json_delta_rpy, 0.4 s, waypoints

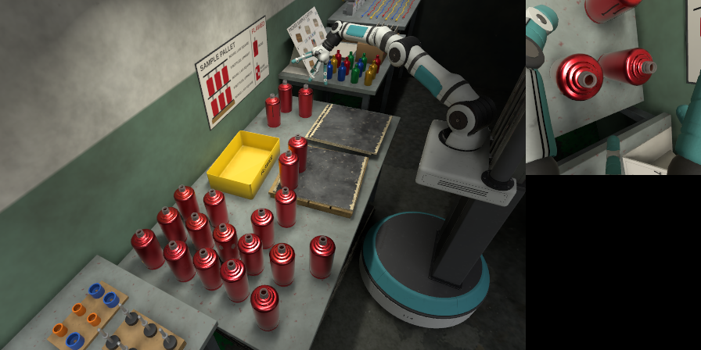R 804 -342 261, 52 33 -79, 53 -85 0, 155, tips 0 -85 147, 112 -37 129, 50 69 146, -50 69 146, -110 -36 132. Base. Camera 207 1151 1040, 39 -62 -69, -88 -47 -8

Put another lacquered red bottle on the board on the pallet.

{"arm": {"position": {"x": 0.0, "y": 0.0, "z": -40.0}, "rotation": {"roll": 0.1, "pitch": 0.1, "yaw": 0.0}, "grip": 0.89, "thumb": {"thumb_x": 0.0, "thumb_y": 7.7, "thumb_z": 0.0}, "index": {"index_x": 0.3, "index_y": -0.2, "index_z": -0.3}, "middle": {"middle_x": -5.2, "middle_y": -7.2, "middle_z": 0.0}, "ring": {"ring_x": 5.2, "ring_y": -7.3, "ring_z": 0.0}, "little": {"little_x": -2.7, "little_y": -1.4, "little_z": -3.0}}, "base": {"forward": -0.3, "left": -0.3, "turn_left": 0.0}}
